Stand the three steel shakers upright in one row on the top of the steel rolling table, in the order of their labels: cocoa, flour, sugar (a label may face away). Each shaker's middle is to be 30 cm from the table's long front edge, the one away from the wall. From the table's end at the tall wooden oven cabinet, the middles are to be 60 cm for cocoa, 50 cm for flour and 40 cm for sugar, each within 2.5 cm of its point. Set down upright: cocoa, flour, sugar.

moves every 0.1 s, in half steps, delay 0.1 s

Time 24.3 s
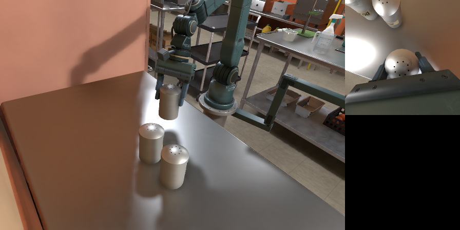C536 R505600402489595470407500536067

R402512440498484500500
R417522449498486502500
R437528460498490502500
R458534475
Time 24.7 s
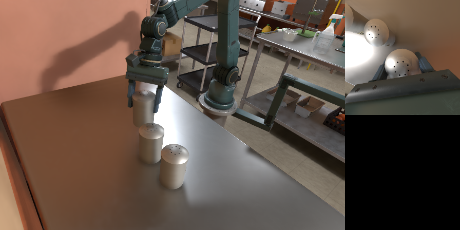C536 R486602390492595469403500525067

R479526487
R494514496500500500500
hold
hold
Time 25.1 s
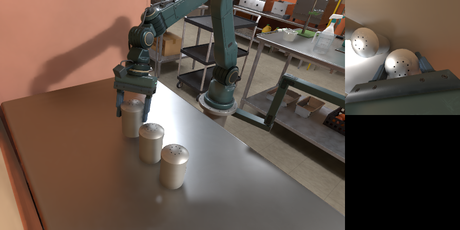C536 R481607387493595469403500523067

R500510500
R500520500
R500524500
R500520500
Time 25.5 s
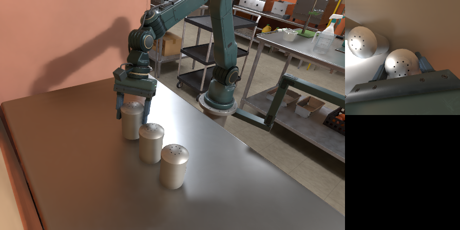C536 R481610387493595469403500522067

R500514500
R500512500
hold
hold
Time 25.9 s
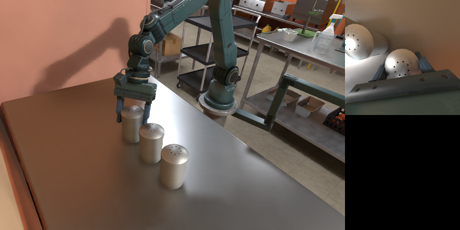C536 R481613387493595469403500523067

hold
R502500502500500500540
R500500502500500500540
R500500500500500500540
R500500500500500500540
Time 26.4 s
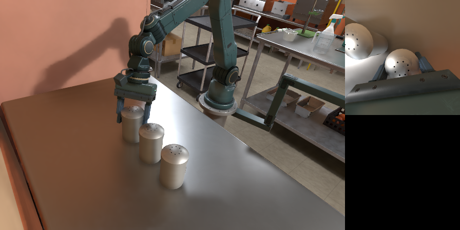C536 R481613387492595469403500522067

R500500500500500500540
R500500500500500500521
R500500500
hold
hold
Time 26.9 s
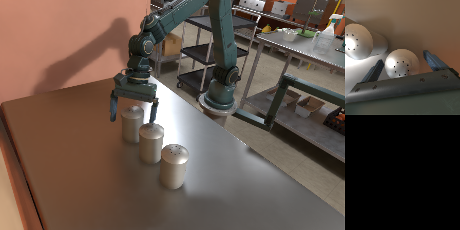C536 R481613387492595469403500523107

hold
hold
hold
R503476508
R505450518
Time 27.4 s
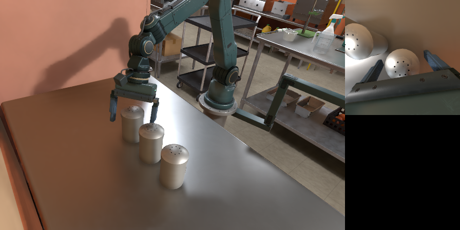C536 R481613387493595469403500522110

R508420530
R512410535
R514408537
R516418537
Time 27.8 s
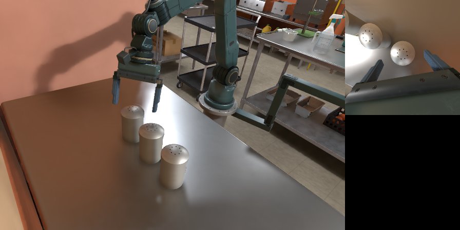C536 R483598392492595468403500523110

R514438531
R514454525
R509474513
hold
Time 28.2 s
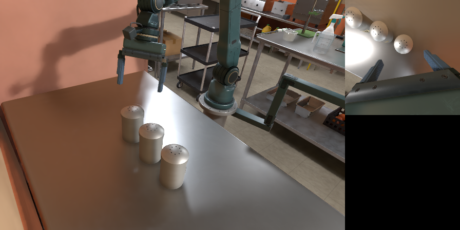C536 R485586398492595468403500522110

hold
hold
hold
hold
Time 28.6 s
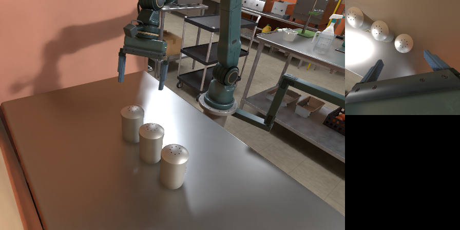C536 R486586398492595469403500523110

hold
hold
hold
hold
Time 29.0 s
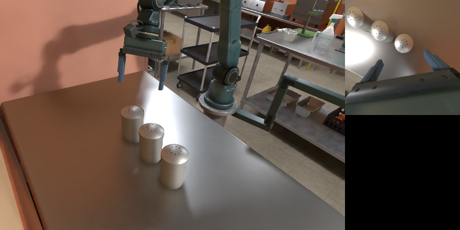C536 R486586398492595469403500522110

done
